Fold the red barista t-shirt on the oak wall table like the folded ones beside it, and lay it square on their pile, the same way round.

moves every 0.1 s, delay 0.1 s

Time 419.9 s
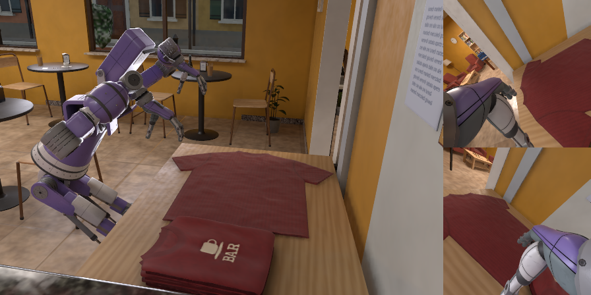C522 R447612556500600500600500498096t515488623i521606624m504606625r487607622e375601512 L464596666500600500400500502096t515512623i521394624m504394625r487393622e426578734

hold
B500498498
B502492492
B503484485
B504476477
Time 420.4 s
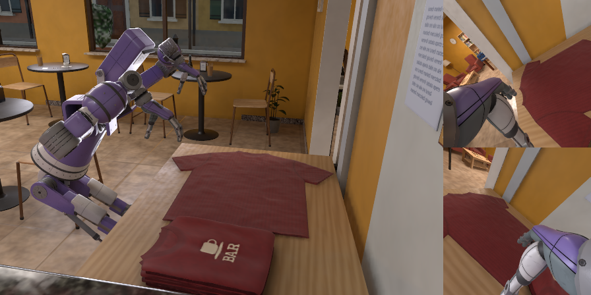C522 R446612553500600500600500497096t515488623i521606624m504606625r487607622e374601511 L465596663500600500400500503096t515512623i521394624m504394625r487393622e427578733

B505470472
B506467469
B506467469
B505469470
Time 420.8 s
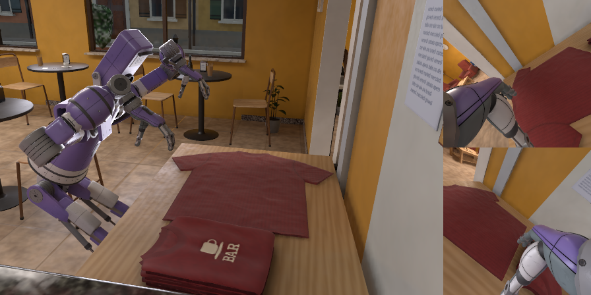C522 R441612533500600500599500489096t515488623i521606624m504606625r487607622e366601498 L468596640500600500401500511096t515512623i521394624m504394625r487393622e435578715

B504473474
B503479480
B502487487
hold
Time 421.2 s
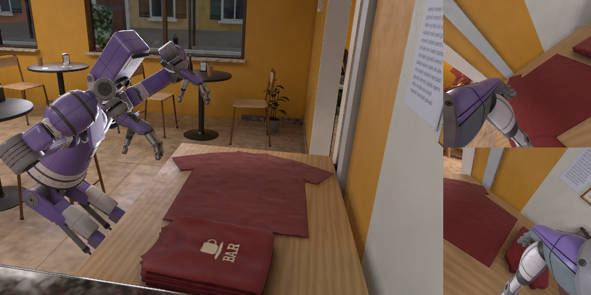C522 R435612516500600500598500482096t515488623i521606624m504606625r487607622e357601485 L469596621500600500402500518096t515512623i521394624m504394625r487393622e442578697

hold
Lm500501500r500501500 B500500500
R501501501500499500500t500506501i500494501m500494500r500494500 L499502501500501500500t500494501i500506501m500506500r500506500
R502502500500498500500t500511501i500489501m500488500r500488500 L498504500500502500500t500489501i500511501m500512500r500512500
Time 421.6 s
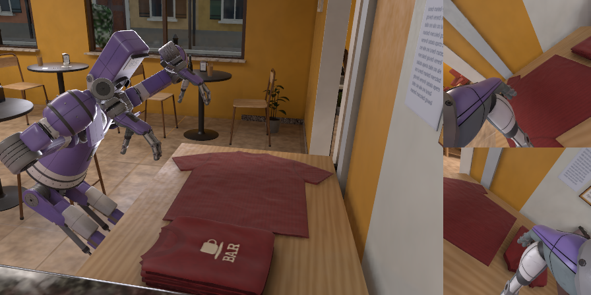C522 R434612515500600500598500482096t515488623i521605624m504606625r487606622e356601484 L469596621500600500402500519096t515512623i521395624m504394625r488394622e443578694

R503503502500495500500t500511501i500488501m500488500r500488500 L497507503500504500500t500488501i500512501m500512500r500512500
R504504505500493500500t500512500i500488500m500488500r500488500 L495511506500505500500t500487500i500512500m500512500r500512500
R506507506500490500500i500494500m500493500r500494500 L493515507500507500500t500494500i500502500m500502500r500506500
R507509506500488500500t500509500i500496500m500498500r500495500 L492519508500509500500t500490500i500504500m500503500r500506500
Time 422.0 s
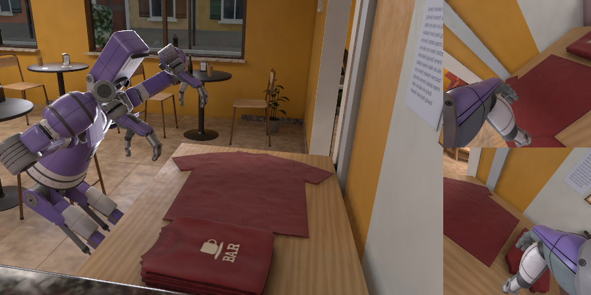C522 R436613516500600500599500489072t515503624i521589626m504590625r488591622e356602484 L468599622500600500403500525071t515496624i521411626m504410625r488410622e443580697

R509511508500485500500t500502500i500499500m500498500r500498500 L490523510500512500500t500498500i500501500m500502500r500502500
R510513509500483500500t500503500i500499500r500496500 L489526511500513500500t500497500i500504500m500505500r500504500
R510516509500481500500t501516499i500491500m500494500 L489528512500514500500i500504500m500505500
R510517509500480500500t500501500i500499500m500498500 L489529512500515501500t500495500i500502500m500501500
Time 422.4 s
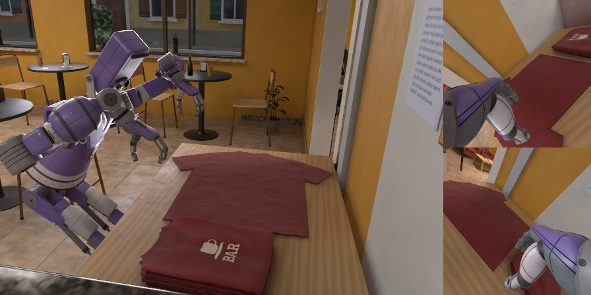C522 R440618519500600500599500512063t515509624i521587626m504588625r488586622e356602483 L464609626501600500409500541064t515492624i521413626m504413625r488414622e440588705

R510518508500480500500t500504500i500497500m500497500 L489530511500515501500t501482498i500509499m500504499
R510518508500481500500t499493500i500502500m500499500 L490530511500515500500t500498500i500501500m500501500
R510520507501481500500 L490529510500515500500t499506500m500501500
R510520507500480499500 L491529510500515500500
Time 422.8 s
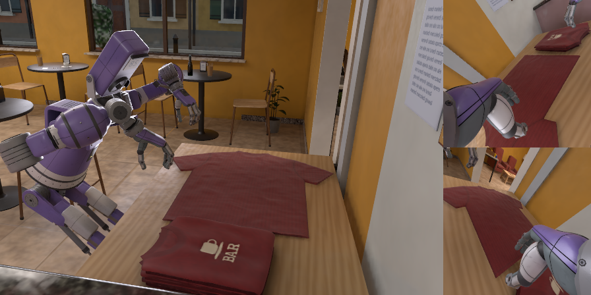C522 R444626523499600500592501539057t515512624i521584626m504584625r488585622e358600483 L459621631500600500420500560051t516483624i521418625m504416625r488415622e432597715

R509521506500480499500 L492529509499515500500t500505500
R508522506500480500500 L492529509499515500500
R508522505500480500500 L492529509500515501500
R508522505500481500500 L493528508500514501500
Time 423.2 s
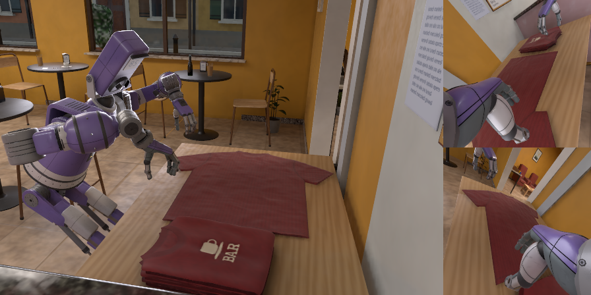C522 R448635525500600500577500564060t515510624i521584626m504584625r488585622e361596484 L456633635501600500434501575060t515490624i521416626m504416625r488415622e423605723

R508523504500481500500 L494528507500512500500
R507523504500481500500 L495528507500510500500
R507524503500481499500 L495528507500509500500
R507525503500481499500 L495528506500508500500
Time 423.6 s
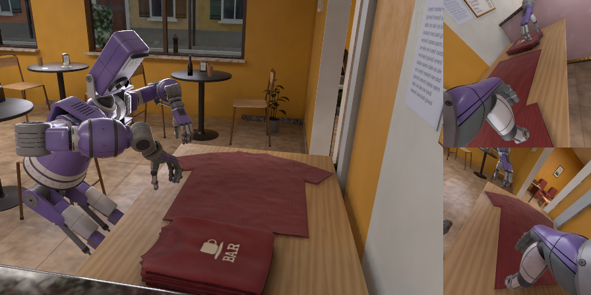C522 R451644527500600500557501582060t515510624i521584626m504584625r488585622e368590485 L453645638500600500448500586060t515490624i521416626m504416625r488415622e415608727

R506526502500482500500 L495527505500508500500
R505527502500483500500 L496526505500508500500
R504524501500486500500 L498522504500506500500
R504521500500488500500 L498518503500505500500
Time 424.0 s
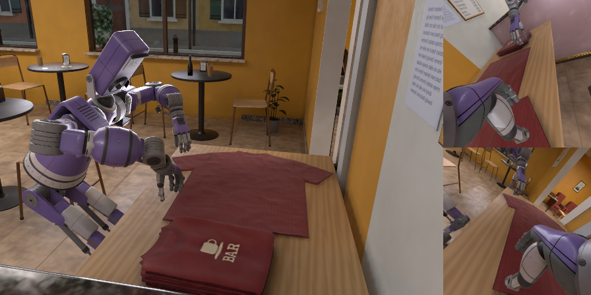C522 R453655528500600500534500594060t515510624i521584626m504584625r488585622e378590486 L452656640500600500458500591060t515490624i521416626m504416625r488415622e410610729

R503517500500490500500 L498515502500504500500
R502514501500492500500 L499512502500504500500
R501509501500494500500 L500508501
R501506500 L500505501
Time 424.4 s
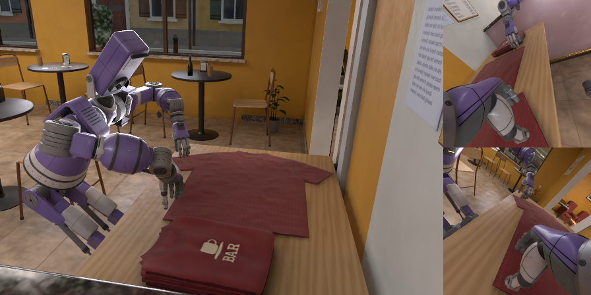C522 R454662528500600500521500598060t515510624i521584626m504584625r488585622e385591487 L451662641500600500464500593060t515490624i521416626m504416625r488415622e409611729

hold
hold
L500499500500501500500
hold
